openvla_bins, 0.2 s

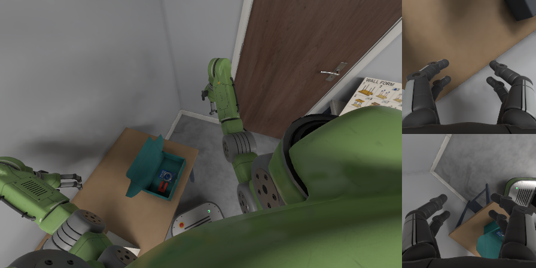R 51 -162 788, -9 35 93, 40 87 -29, 80, tips 19 -48 147, 18 48 146, -18 48 146, -18 -48 146. L -593 247 634, 0 53 85, -88 41 -25, 75, tips 19 46 146, 18 -46 147, -18 -45 146, -18 45 147. Base. Camera 870, 0 -52 -85

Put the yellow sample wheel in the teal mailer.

128 129 126 128 128 128 162 128 128 128 128 128 128 128 128 128 128 128 128 126 139 123 128 126 125 153 128 128 128 128 128 128 128 128 128 128 128 128 128 128 128
